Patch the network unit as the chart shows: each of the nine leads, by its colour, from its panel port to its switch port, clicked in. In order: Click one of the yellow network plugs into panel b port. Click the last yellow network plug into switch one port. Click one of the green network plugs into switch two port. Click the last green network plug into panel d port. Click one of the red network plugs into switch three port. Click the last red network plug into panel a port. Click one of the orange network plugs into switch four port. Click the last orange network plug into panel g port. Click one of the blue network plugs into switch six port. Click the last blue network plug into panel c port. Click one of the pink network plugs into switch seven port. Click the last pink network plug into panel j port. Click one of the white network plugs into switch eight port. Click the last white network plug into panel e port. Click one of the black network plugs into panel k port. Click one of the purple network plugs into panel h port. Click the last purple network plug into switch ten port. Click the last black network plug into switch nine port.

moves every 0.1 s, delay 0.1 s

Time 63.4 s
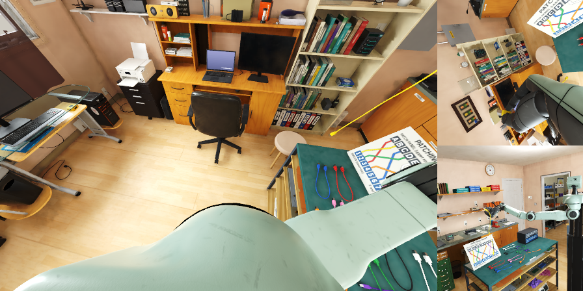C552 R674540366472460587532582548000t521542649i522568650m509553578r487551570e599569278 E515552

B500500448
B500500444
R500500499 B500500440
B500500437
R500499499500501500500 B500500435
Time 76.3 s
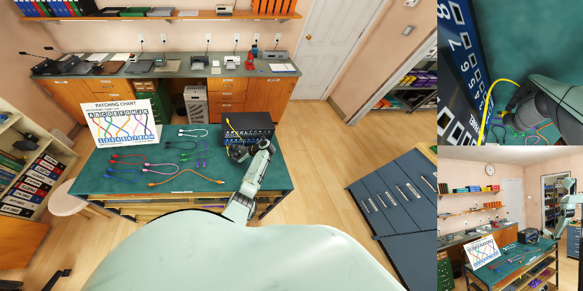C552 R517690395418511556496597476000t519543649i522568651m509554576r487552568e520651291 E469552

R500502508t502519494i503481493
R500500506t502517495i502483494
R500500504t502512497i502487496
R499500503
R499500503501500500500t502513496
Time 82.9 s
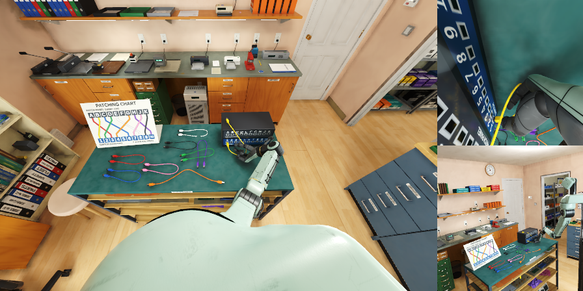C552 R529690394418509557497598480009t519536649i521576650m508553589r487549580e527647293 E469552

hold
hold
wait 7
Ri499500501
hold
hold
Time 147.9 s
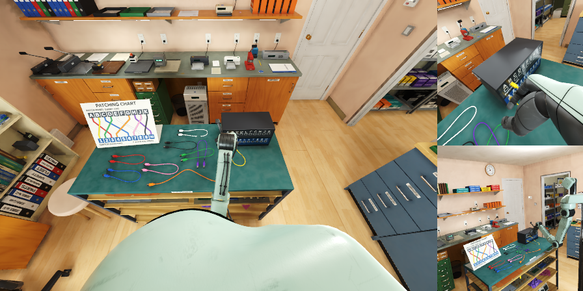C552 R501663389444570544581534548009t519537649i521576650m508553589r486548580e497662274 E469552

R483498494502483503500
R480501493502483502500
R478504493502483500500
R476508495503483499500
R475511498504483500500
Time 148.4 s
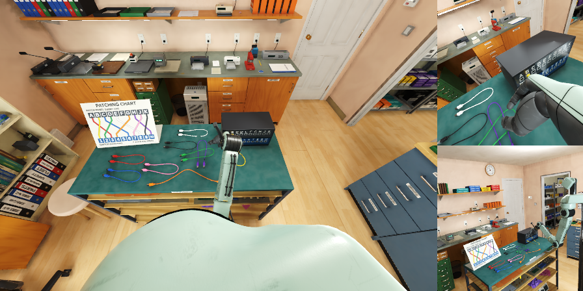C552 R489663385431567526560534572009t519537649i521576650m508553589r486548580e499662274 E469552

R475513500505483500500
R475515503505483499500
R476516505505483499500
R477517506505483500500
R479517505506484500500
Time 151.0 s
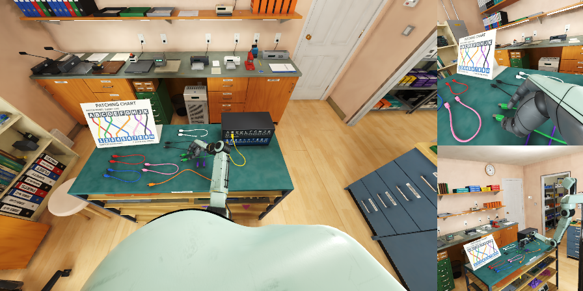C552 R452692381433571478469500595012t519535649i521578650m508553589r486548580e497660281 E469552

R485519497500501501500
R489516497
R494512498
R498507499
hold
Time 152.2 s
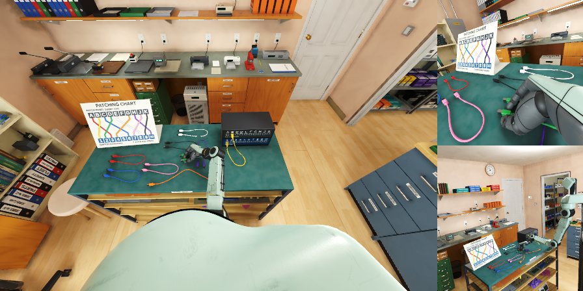C552 R446701380432570478470500595006t521539649i521575650m508553589r486548580e494661279 E469552

Rt498504500i500496500
Rt498505500i500496501
Rt498505499i500496500
Rt498506500i501494500
Rt499504498i501495498
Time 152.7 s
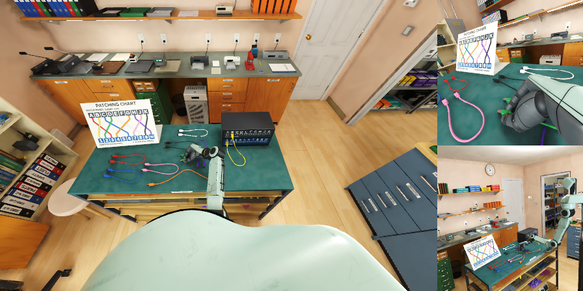C552 R446700380432570478470500595000t521542649i521571651m508553589r486548580e494661279 E469552

Rt499509497i502491497m500499497r500500497
Rt499514495i502487495m500500496r500500496
Rm500500496
Rm500500496r500500496
Rm500500496
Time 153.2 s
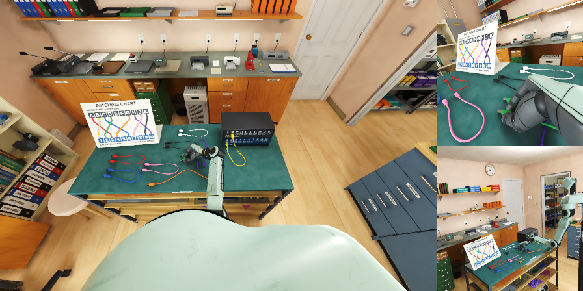C552 R446701380432570478470500595000t522543649i521569650m508553585r486548576e494661279 E469552

Rm500500496r500500497
Rm500500496r500501497
R500499500
R500488500m500500497r500501497
R501474501t500511496i502489496m500500497r500501497
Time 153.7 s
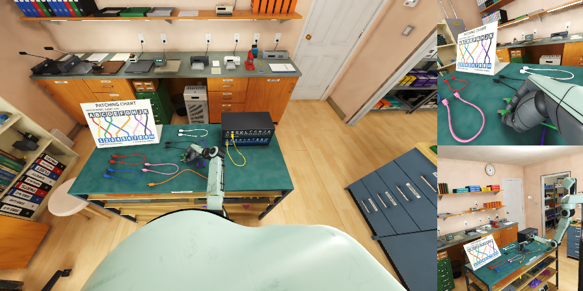C552 R446700380432570478470500595000t520544649i521569650m508553579r486549571e494661279 E469552

R505463503498501501500t501507498i501493498m500501497
R509457505497501502500t501508497i501492497r500501498
R512453507496501503500t501510497i501490497r500502499
R514452509494501504500t501511497i502489497
R514451509493501504500t501513496i502488496
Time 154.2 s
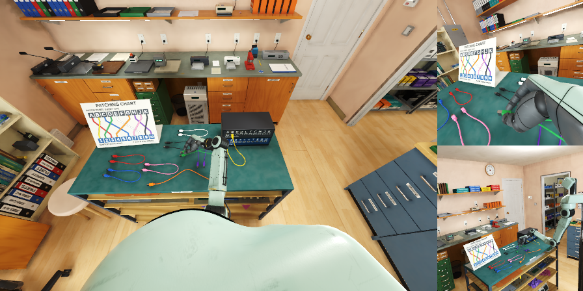C552 R450677382430567477472504596000t520543648i521570650m508554576r486552567e496659282 E469552

R514450509494502505500i502487496
R513450508494502505500t502513496
R513451507494501504500
R512450507494501504500
R512450507494502504500
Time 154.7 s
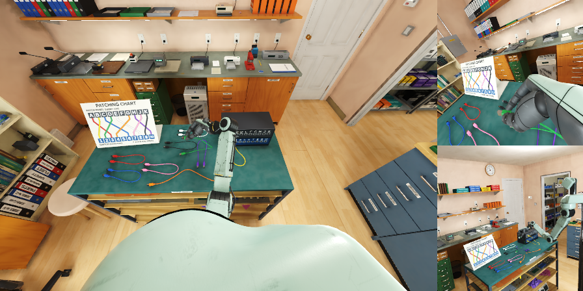C552 R457649387424558472475513596000t521544649i521570650m508554576r486552567e500653295 E469552

R511450507494502504500
R510450507494501504500
R510450507494501504500
R511450507494502504500
R510450507495503503500
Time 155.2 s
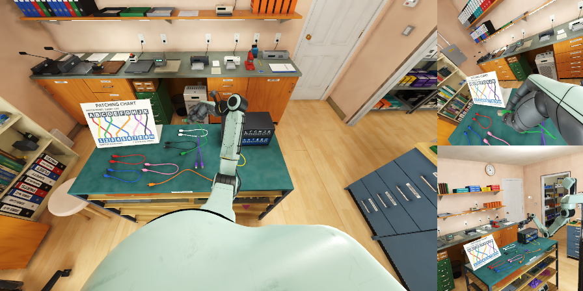C552 R463621390418549469477522595000t521544649i521570650m508554576r486552567e506642309 E469552

R510450507495503503500
R510450508495503504500
R509450509495502504500
R508451510494503504500
R508450510494504504500t502511497i502489496
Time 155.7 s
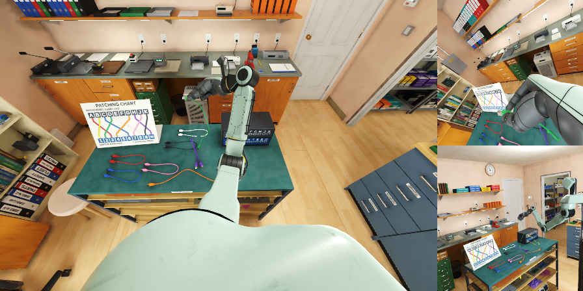C552 R469593395414540469481530593000t521544649i521570651m508554576r486552567e511627322 E469552

R508450510495504505500t502512497i502488496
R509450510495504505500t502513496i502487495
R508451510495504505500t502513496
R508451510495505505500t502512496i502488496
R509451511494505506500t502513496i502487496
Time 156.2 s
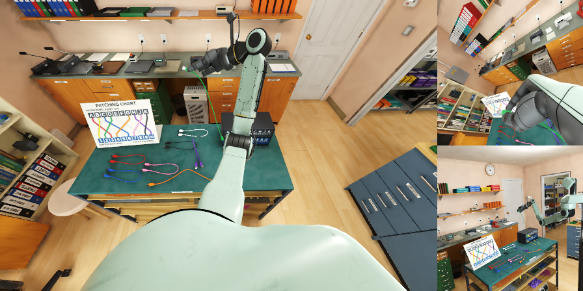C552 R473565401408529472485539591000t521544649i521570650m508554576r486552567e517607333 E469552

R510452512494505507500
R511453513493507508500
R514456515492508509500
R519463518491508510500
R523473521490509511500
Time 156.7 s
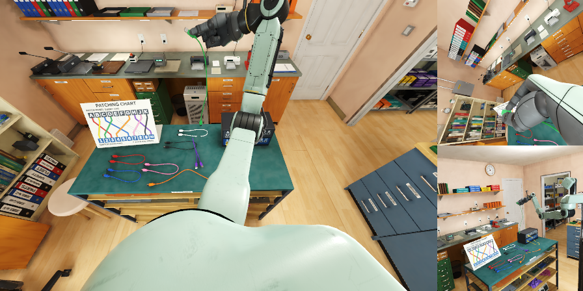C552 R480538409403512481489549586000t521544649i521570650m508554576r486552567e522588338 E469552

R526486524490510512500
R528498526490511512500
R530507527490511511500
R530512527490510511500
R530513527490510511500
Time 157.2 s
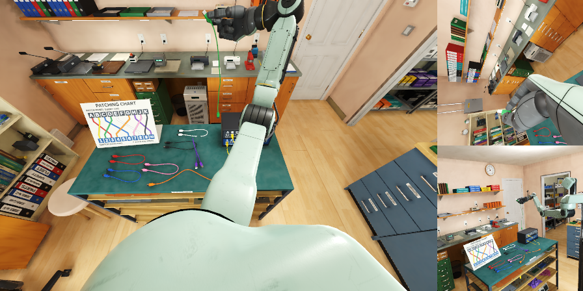C552 R495534424401488499492563577000t521544649i521570650m508554576r486552567e529580337 E469552

R528512528490511511500
R527510528490511511500
R526508527490511511500
R525506526490511511500
R523505524491510510500
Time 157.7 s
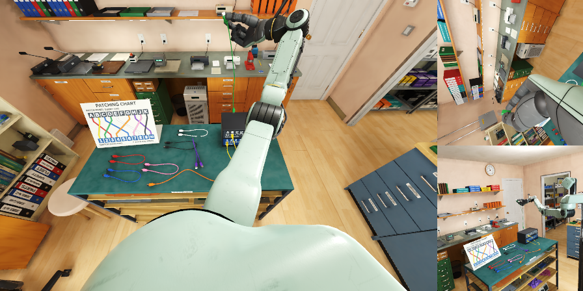C552 R511539440407469521490575565000t521544649i521570650m508554576r486552567e534577336 E469552

R520504521492509509500
R517505517493508508500
R512504512494506505500
R508503509496504503500t503510497i502489496
R504501505498503502500t502509497i501490497
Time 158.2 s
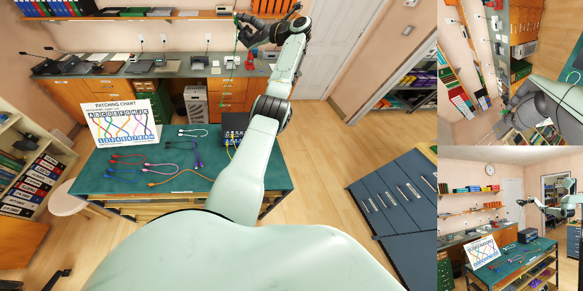C552 R521541450416460538486582556000t521544649i521570650m508554576r486552567e536571335 E469552

Rt501505498i501494498
Rm500500501r500499501
Rm500500502
Rr500499502
hold
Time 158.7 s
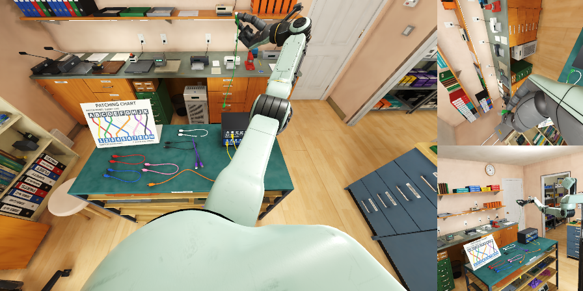C552 R522541451418459540486582556000t522543648i521570650m508554577r486551568e536571335 E469552

hold
hold
hold
hold
hold
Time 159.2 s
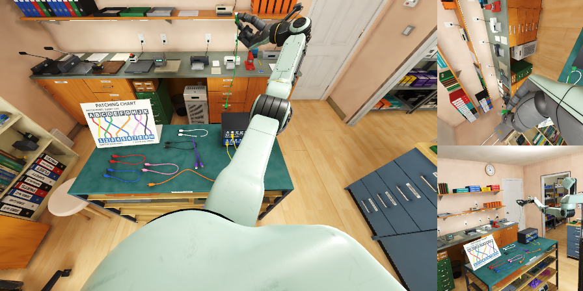C552 R522541451418460540487582556000t522543648i521570650m508554578r486551570e536571335 E469552

hold
hold
hold
hold
hold
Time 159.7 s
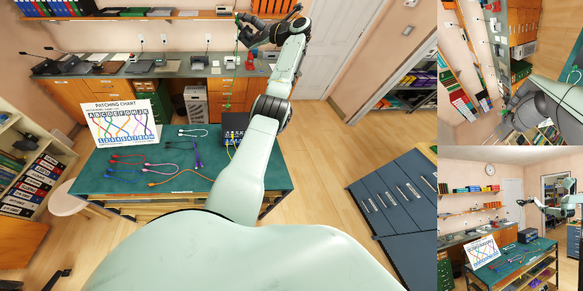C552 R522541451418460540487582556000t522543648i521570650m508554578r486551570e536571335 E469552

hold
hold
hold
hold
hold
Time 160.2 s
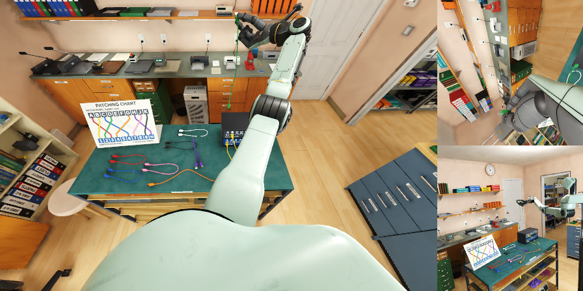C552 R522541451418460540487582556000t522543648i521570650m508554578r486551570e536571335 E469552

R500508496
R500517491
R500526487t501506499i501493498m500499501
R500531484
R500539479t501508498i501491497m500500499r500500499
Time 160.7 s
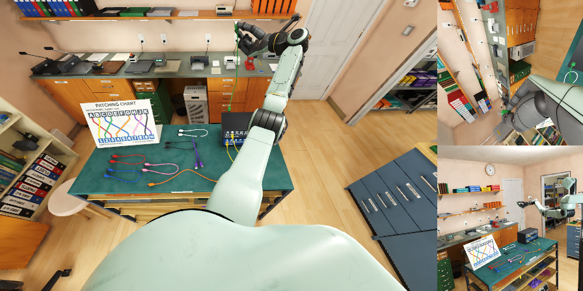C552 R522549447418460540487582555000t522543649i521570650m508553578r486551570e536582334 E469552

R501542473501499500500t501509497i501490497
R501542468t501510497i502489497m500501498r500501498
R501539464t501511496i502488496
R501537461t501513496i502487495
R502536460
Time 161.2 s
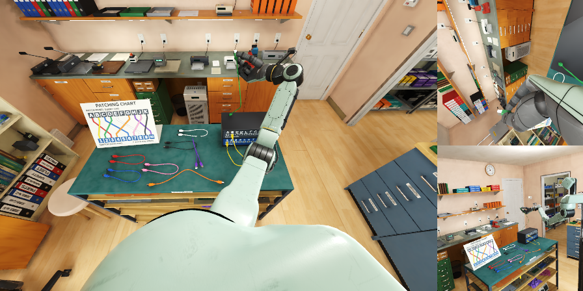C552 R522572430418460540487582556000t522544649i522569650m508554576r486552568e535612323 E469552

R501536459500498500500i502487496
R501535459499497500500
R502535459498496500500
R502534460498496499500
R503535460498496499500
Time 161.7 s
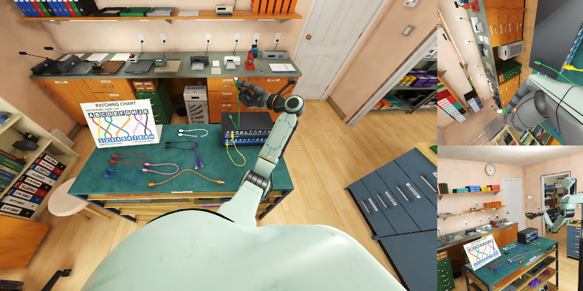C552 R523592408417461539486584553000t522544649i521570650m508554576r486552568e533634306 E469552

R504535460497496499500
R508536462496496499500
R513537464495496498500
R516537465494496498500
R516538467494496498500
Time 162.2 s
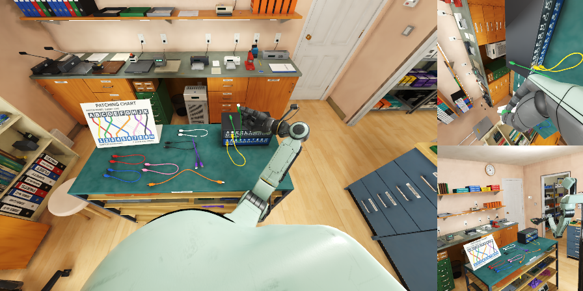C552 R527612386414466538486588545000t522544649i521570650m508554576r486552568e531647291 E469552

R517541475494498498500
R519545484493500498500t499513496
R519547493493502498500
R519549498493503497500
R520550499493504497500
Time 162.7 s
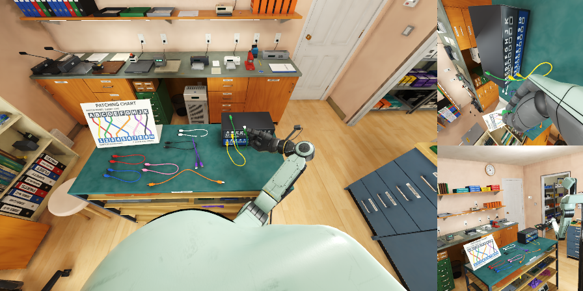C552 R537637377413474542489593534000t520544648i521570650m508554576r486552568e531652281 E469552

R519548500492505497500
R515546501490506498500
R510544502487507498500
R505541503485508498500
R502537504484509499500
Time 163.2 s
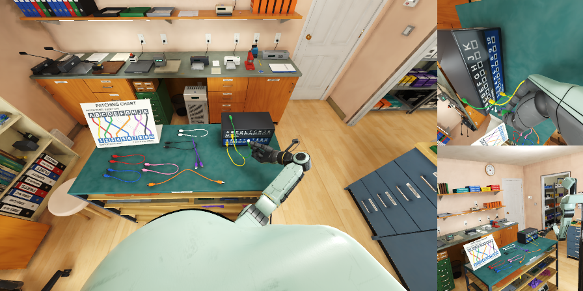C552 R545663378417486554494598517000t520544648i521570650m508554576r486552568e531653279 E469552

R501535504483509499500
R501535506483509499500
R497533515486507500500
R490530523490505500500
R478523526494503499500
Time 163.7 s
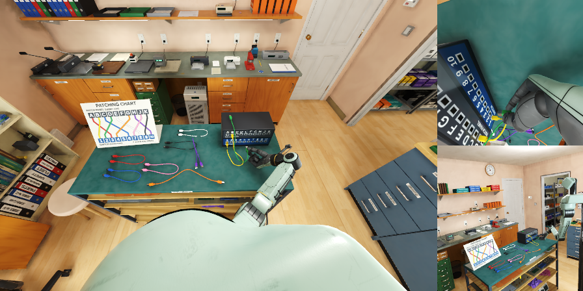C552 R545683384426503567495599489000t520544648i521570650m508554576r486552568e528653281 E469552

R467514523t502513496
R463505513
R464501502
R471500498t502511497i502488496
R480499499t501509497i501490496
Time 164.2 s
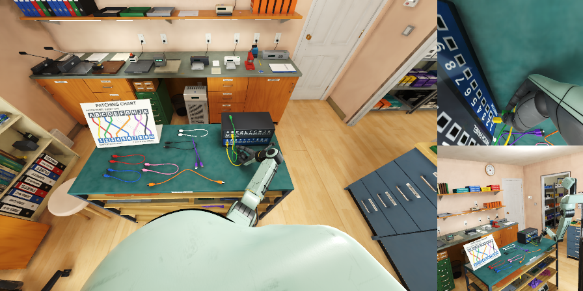C552 R528689391427507568496599486000t520544649i521570650m508554576r486552568e521655283 E469552

R490499500t500508497i502491497m500500499
Rt499506498i501493498m500500501
R500500500r500499501
Rm500499502r500499502
hold
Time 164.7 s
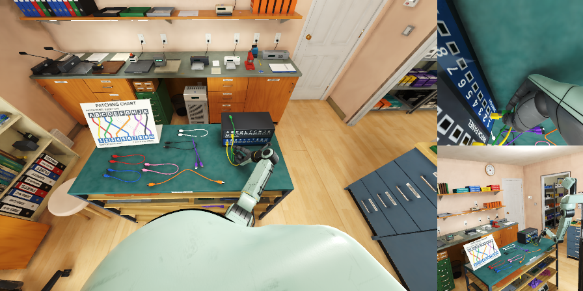C552 R524689391427506568495599486000t520543648i521570650m508554577r486551568e517657281 E469552

R500500501t500508498i501492498
R499500508498500499500t501510497i502490497r500500499
R499501515497501498500m500501499
R499503516t501511497i502489496r500501499
R499504514499500499500t500510498i501490497m500501498r500501499
R500502510t500510497
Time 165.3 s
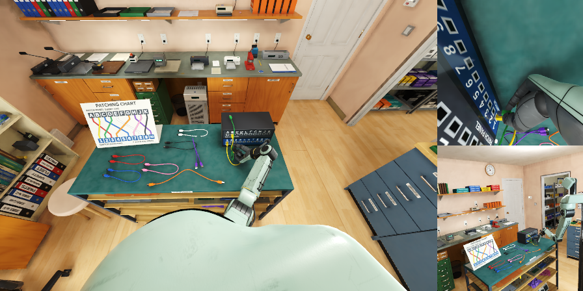C552 R524690396428509569497599484000t520544648i522570650m508554577r486551568e519654285 E469552

R500500506
R499500503
R499500503
R499501503501501500500
R499500503503501500500t501510497i502488496
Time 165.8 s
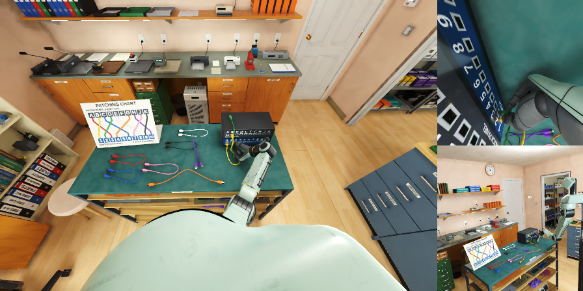C552 R524691400428510568497598483000t520544649i521570651m508554576r486552568e520653289 E469552

R499500504
R499500504501500500500t501512496i502486495
Rt502514496i503485495
R499499503t502516495i503483494
R499499503t502518494i503481493
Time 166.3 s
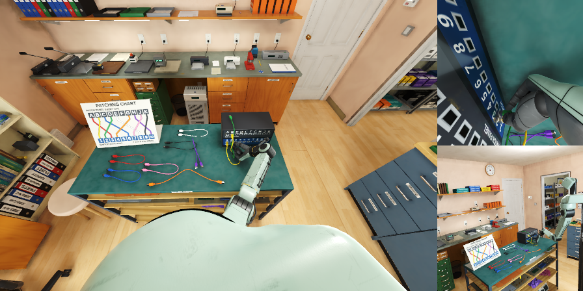C552 R524691401428508569497599485000t519544648i521570650m508554576r486552568e519653289 E469552

Rt502520493i503479492
Ri504479492
Rt503524491i505475490
R498500505499500500500t504531486i506468485
R498500507497500500500t504531486i501466484
